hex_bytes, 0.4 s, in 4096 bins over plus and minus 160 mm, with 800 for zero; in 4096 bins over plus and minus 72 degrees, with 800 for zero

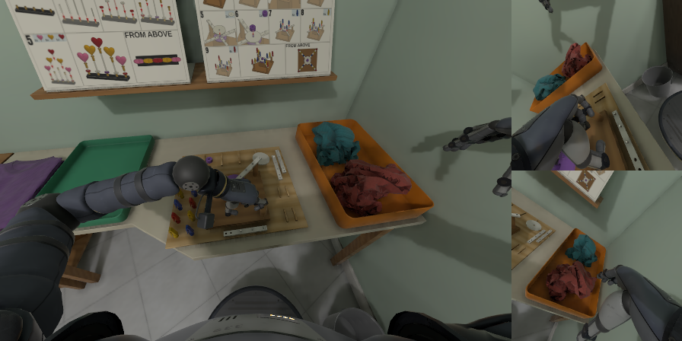R 439 252 233, 0 100 0, 0 0 100, 96, tips 15 -12 123, 21 106 124, 4 106 125, -13 107 122, -28 104 102. L -29 467 243, 0 100 1, -97 0 -23, 30, tips 16 -16 107, 16 -78 107, 7 -44 74, -10 -41 64, -22 -39 59. Base. Head 0 49. Camera 571, 0 75 66, 100 0 0

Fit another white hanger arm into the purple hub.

8008008008008008000008008008008008008008008008008008008008008008008DC839A7B7FF804869AF980080080080080080080080080080180D80D800800800800800800800800
